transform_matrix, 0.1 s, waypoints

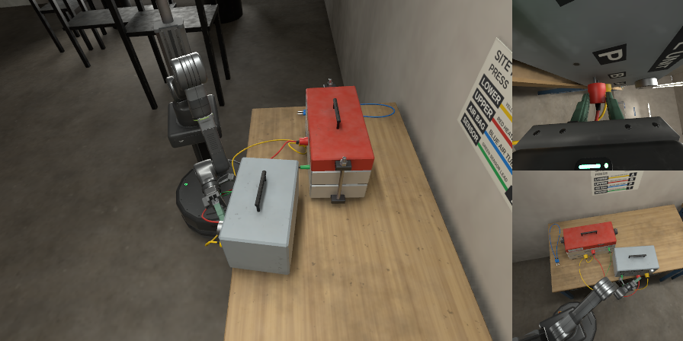R 744 88 912, 96 19 -23, 25 -9 96, 30. Base. Camera 1358 176 1800, -68 5 -73, 19 98 -10
matrix: -0.162 0.246 0.956 0.744 0.978 -0.092 0.189 0.088 0.135 0.965 -0.225 0.912; gripper: 0.030
base: 0.000 0.000 0.000

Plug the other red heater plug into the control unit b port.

matrix: -0.167 0.243 0.956 0.746 0.977 -0.087 0.193 0.092 0.130 0.966 -0.223 0.912; gripper: 0.000
